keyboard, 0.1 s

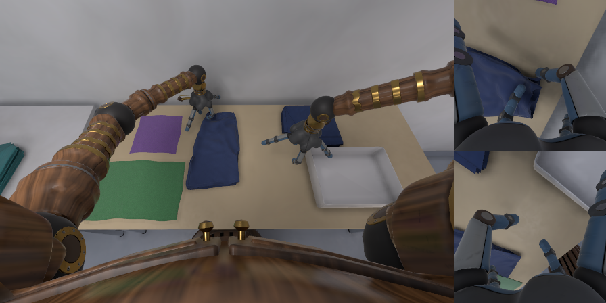R 309 739 391, 0 100 -1, -22 -1 -98, 70, tips 0 -45 179, 146 0 158, 0 45 179, -146 0 157. L -137 856 697, 0 100 1, -81 0 59, 38, tips 0 29 179, 146 0 158, 0 -29 179, -146 0 158. Base. Camera 1705, 0 89 46, 100 0 0

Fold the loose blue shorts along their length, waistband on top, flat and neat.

L> a2 r9 s1 z2
